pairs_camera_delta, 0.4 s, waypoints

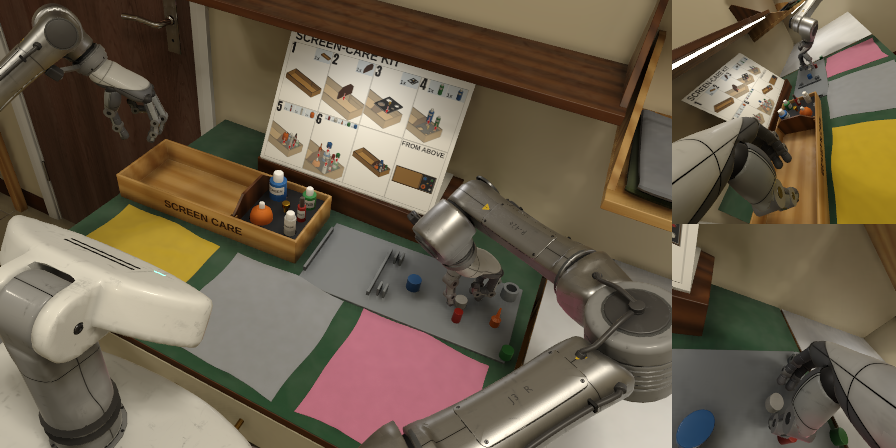R 247 137 1048, -8 76 65, 92 -18 33, 41, tips 14 22 134, 26 79 135, 7 80 135, -11 44 71. L -399 -182 1095, -8 76 65, -99 2 -15, 35, tips 14 -25 134, 25 -76 135, 7 -76 135, -11 -43 71. Base. Camera 800, 9 -75 -65

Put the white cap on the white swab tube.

R: position x=-3 y=+11 z=+7 grip=+1 thumb thumb_x=+0 thumb_y=+0 thumb_z=+0 index index_x=+0 index_y=+0 index_z=+0 middle middle_x=+0 middle_y=+0 middle_z=+0 ring ring_x=+0 ring_y=+0 ring_z=+0 | L: position x=+0 y=+0 z=+0 grip=+1 thumb thumb_x=+0 thumb_y=+0 thumb_z=+0 index index_x=+0 index_y=+0 index_z=+0 middle middle_x=+0 middle_y=+0 middle_z=+0 ring ring_x=+0 ring_y=+0 ring_z=+0 | base forward=+0 left=+0 turn_left=+0.0
